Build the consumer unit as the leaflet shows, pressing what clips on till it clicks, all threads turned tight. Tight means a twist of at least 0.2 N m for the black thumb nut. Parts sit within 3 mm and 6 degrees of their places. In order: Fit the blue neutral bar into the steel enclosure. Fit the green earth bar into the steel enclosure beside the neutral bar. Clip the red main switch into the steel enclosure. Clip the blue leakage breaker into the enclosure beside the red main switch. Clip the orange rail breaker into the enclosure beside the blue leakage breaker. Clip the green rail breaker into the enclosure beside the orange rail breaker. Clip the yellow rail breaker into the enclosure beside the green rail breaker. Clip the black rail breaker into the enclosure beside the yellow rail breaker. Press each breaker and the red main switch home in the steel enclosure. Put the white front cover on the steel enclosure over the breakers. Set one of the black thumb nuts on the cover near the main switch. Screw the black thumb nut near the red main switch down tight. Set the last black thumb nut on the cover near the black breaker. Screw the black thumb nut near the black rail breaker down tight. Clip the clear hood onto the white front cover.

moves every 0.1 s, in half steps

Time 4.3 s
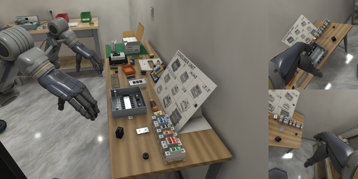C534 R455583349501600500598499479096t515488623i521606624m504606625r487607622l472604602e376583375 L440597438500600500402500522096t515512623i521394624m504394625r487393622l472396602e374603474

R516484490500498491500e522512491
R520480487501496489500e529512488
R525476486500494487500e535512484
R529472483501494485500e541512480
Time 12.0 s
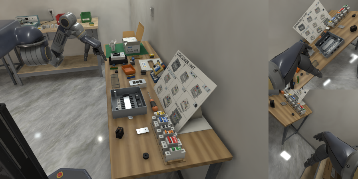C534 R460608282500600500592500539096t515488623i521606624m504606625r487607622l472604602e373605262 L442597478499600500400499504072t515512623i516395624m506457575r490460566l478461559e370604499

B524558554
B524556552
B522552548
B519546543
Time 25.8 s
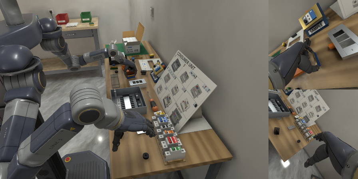C534 R494608340500600500581500558096t515488623i521606624m504606625r487607622l472604602e417605306 L488658533500600500406500465033t515486624i515419625m506456568r490460560l479460554e388626525

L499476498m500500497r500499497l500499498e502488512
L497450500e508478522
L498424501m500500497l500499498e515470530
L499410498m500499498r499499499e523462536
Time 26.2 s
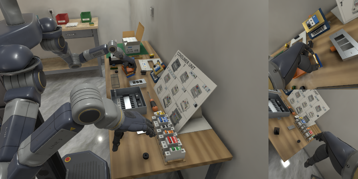C534 R494608340500600500581500558096t515488623i521606624m504606625r487607622l472604602e417605306 L488648533500600500406500465012t516472622i516435623m506456564r490459557l479459552e389622529

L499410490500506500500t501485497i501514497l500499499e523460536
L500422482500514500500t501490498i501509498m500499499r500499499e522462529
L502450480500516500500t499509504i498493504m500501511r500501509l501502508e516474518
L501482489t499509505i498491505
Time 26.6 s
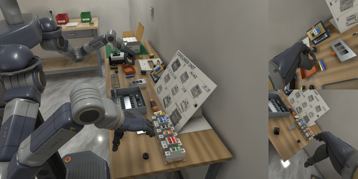C534 R494607340500600500581500558096t515488623i521606624m504606625r487607622l472604602e417605306 L488632531500600500404500471000t517459620i517446621m506455563r490458557l478458551e394614535

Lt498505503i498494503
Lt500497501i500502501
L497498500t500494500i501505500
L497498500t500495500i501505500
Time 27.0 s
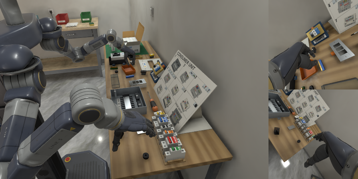C534 R494608341500600500581500558096t515488623i521606624m504606625r487607622l472604602e417605306 L489632530500600500404500473001t515465624i516440626m506457574r490459566l479461559e394614536

Lt500495500i501505500
Lt500496500i500505500
L498502501t500507500i499494500
L495510504497500500500t500517500i499485500
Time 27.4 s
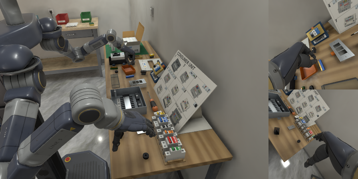C534 R494608340500600500581500558096t515488623i521606624m504606625r487607622l472604602e417605306 L489632530500600500404500473000t515462624i516444626m506457574r490459566l479461559e394614536

L495518507493500498500t500524500i499477500
L494522508493500498500t500526500i499474500
L494524508495500497500t500524500i500476500
L494524508495500497500
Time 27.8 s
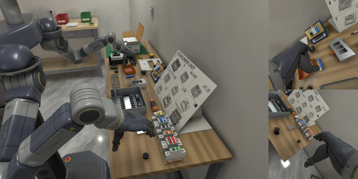C534 R494607341500600500581500558096t515488623i521606624m504606625r487607622l472604602e417605306 L488637531501600496404500473042t515492625i515413626m506456574r490459566l479461559e391618533

L495522510493500498500i500494499
L494522508493500498500
L494522508492500496500
L494522508493500498500
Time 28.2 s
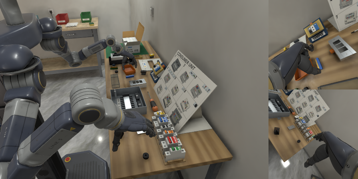C534 R494608340500600500581500558096t515488623i521606624m504606625r487607622l472604602e417605306 L487641533503600491404500473053t515500625i515407625m506456574r490459566l479461559e388621530

L494522508493500498500
L494522508493500498500
L495522510493500498500
L495522510493500498500e490506495
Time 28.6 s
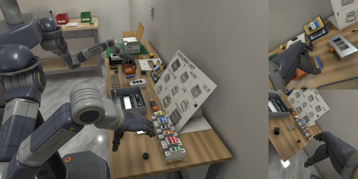C534 R494608340500600500581500558096t515488623i521606624m504606625r487607622l472604602e417605306 L486647535504599485404500473053t515500625i515407625m506456574r490459566l479461559e386624528

L495520507493500498500e490504495
L495512504
hold
hold
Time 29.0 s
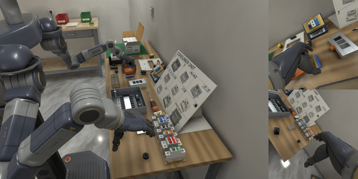C534 R494608340500600500581500558096t515488623i521606624m504606625r487607622l472604602e417605306 L486650535505598482404500473053t515500625i515407625m506456574r490459566l479461559e385624527

hold
hold
L500514500
L498528501
L497534500500498500500
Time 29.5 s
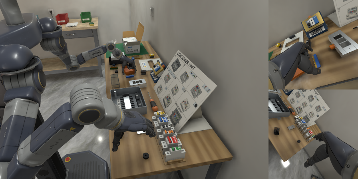C534 R494608341500600500581500558096t515488623i521606624m504606625r487607622l472604602e417605306 L486654536505598482404500473053t515500625i515407625m506456574r490459566l479461559e385626526

L497534500
L500530500
L500524500500500497500
L497514500
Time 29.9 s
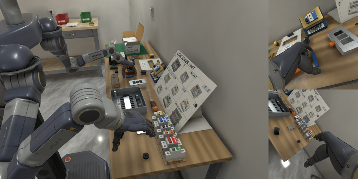C534 R494608340500600500581500558096t515488623i521606624m504606625r487607622l472604602e417605306 L486660535506598482404501472053t515500625i515407625m506456574r490459566l479461559e384628522

L497504500
hold
hold
Lt500497500i500505500
Lt500496500i500506500
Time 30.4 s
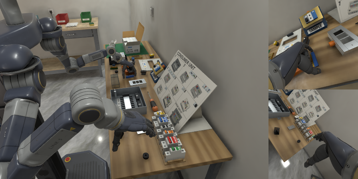C534 R494608340500600500581500558096t515488623i521606624m504606625r487607622l472604602e417605306 L486660535506598482404501472050t515499625i515410625m506456574r490459566l479461559e384629522

Lt500496500i500506500
Lt500496500i500506500
Lt500496500i500506500
Lt500496500i500506500
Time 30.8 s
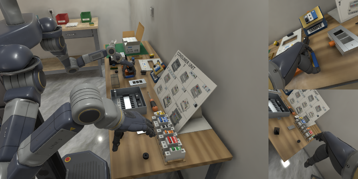C534 R494608340500600500581500558096t515488623i521606624m504606625r487607622l472604602e417605306 L486660535506598482404501472042t515494625i515417625m506456574r490459566l479461559e384629522

Lt500496500i500501500
Lt500493500i501507500m500500499
Lt500485500i501516499m500500497r500500497l500500498
Lt501479498i502523497
Lt501478498m500500497r500500497l501500497
Lt501477497i502522496m500500497r500500497
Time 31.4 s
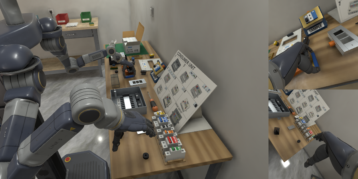C534 R494608340500600500581500558096t515488623i521606624m504606625r487607622l472604602e417605306 L486660535506598482404501472040t515492625i515419625m506456571r490459563l479461557e384629522

Lm500500497l501499498
Lm500500497r500500497l500500498
hold
L497496500t502477498m500500497r500499497l500500498
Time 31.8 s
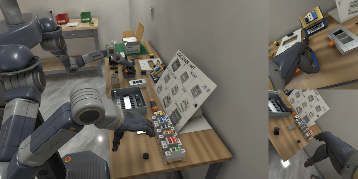C534 R494608340500600500581500558096t515488623i521606624m504606625r487607622l472604602e417605306 L486660535506598482404501472039t515492624i515419625m506456567r490459559l479460554e384629522

L498478501
L498456501m500500497r500499498l500499498e504482523
L497452500502502499500
L497458497506508498500
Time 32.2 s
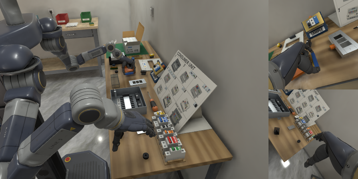C534 R494608341500600500581500558096t515488623i521606624m504606625r487607622l472604602e417605306 L486652536506598483404502474040t515493624i515419625m506456564r490458557l478459552e384626525

L496474495509514495500m500499499r500499499l500499499
L495488494513518491500
L495496494517522489500
L494500492517524489500
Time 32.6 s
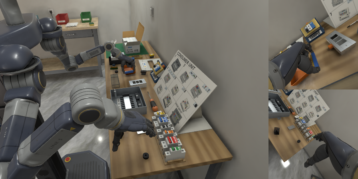C534 R494607340500600500581500558096t515488623i521606624m504606625r487607622l472604602e417605306 L485650535511599492401510489040t515493624i515419625m506455563r490458556l478459551e382626525

L494500492517526489500
L494498492518526487500
L494500492518526487500
L494500492518526487500e481502493
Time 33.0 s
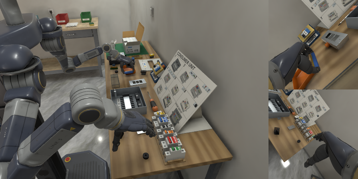C534 R494607340500600500581500558096t515488623i521606624m504606625r487607622l472604602e417605306 L485650533520598503402519511040t515493624i515419625m506455563r490458556l478459551e378628522

L495500494518526487500e482500494
L493500495518526487500e484502493
L494500492517526489500e485504492
L494500492517526489500e486502493
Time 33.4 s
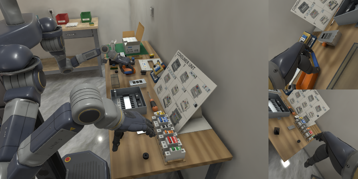C534 R494607340500600500581500558096t515488623i521606624m504606625r487607622l472604602e417605306 L484650532530595511409525533040t515493624i515419625m506455563r490458556l478459551e374628521

L495500494518526487500e486502493
L493500495518524487500e488502495
L492500494518526487500
L494500492518526487500
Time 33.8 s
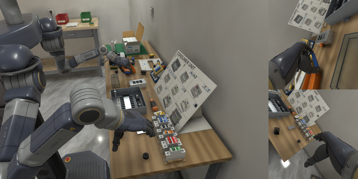C534 R494608340500600500581500558096t515488623i521606624m504606625r487607622l472604602e417605306 L484650531542589517420528553040t515493624i515419625m506455563r490458556l478459551e371629519

L493500495518526487500
L493502495518526487500
L493502495518526487500
L493502495517526489500
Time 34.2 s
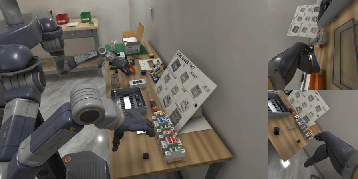C534 R494608340500600500581500558096t515488623i521606624m504606625r487607622l472604602e417605306 L483650530554582519435526571040t515493624i515420625m506455563r490458556l478459551e370630517

L493500495517526489500
L493500495519526489500
L493502495519526489500
L493502495518526487500e498496504
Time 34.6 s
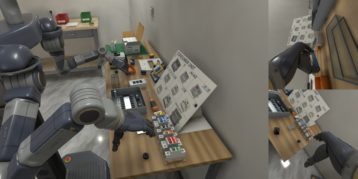C534 R494608340500600500581500558096t515488623i521606624m504606625r487607622l472604602e417605306 L483650529564574518453520586040t515493624i515420625m506455563r490458556l478459551e370630517

L495500497518526487500e498496507
L493500498518526487500
L495500497518526487500
L495502497518524487500
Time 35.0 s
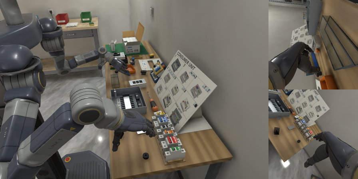C534 R494607341500600500581500558096t515488623i521606624m504606625r487607622l472604602e417605306 L482650528574565514472511595040t515493624i515420625m506455563r490458556l478459551e370629518

L495502497517524489500
L495502497515522490500
L495508497513518491500
L496516498510514494500e501496504
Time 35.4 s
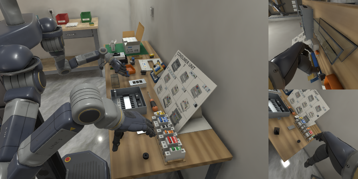C534 R494607340500600500581500558096t515488623i521606624m504606625r487607622l472604602e417605306 L481652527581558509488502599040t515493624i515420625m506455563r490458556l478459551e371629519

L497526500
L497532500
L499522498500500500500
hold
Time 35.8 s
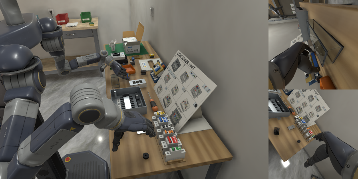C534 R494608340500600500581500558096t515488623i521606624m504606625r487607622l472604602e417605306 L482657527581557508490501599040t515493624i515420625m506455563r490458556l478459551e371630518

L497500500
L497500500
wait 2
L498506501502500499500
L497512500
